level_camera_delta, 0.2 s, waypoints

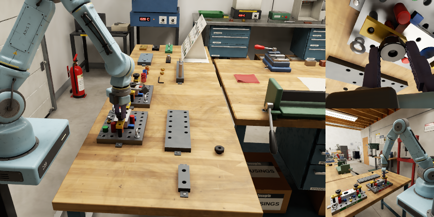R -141 505 940, 0 100 0, -65 0 76, 33. Base. Camera 600, 1 45 89, 100 -2 0

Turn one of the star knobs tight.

R499500499500511500468 B500500500
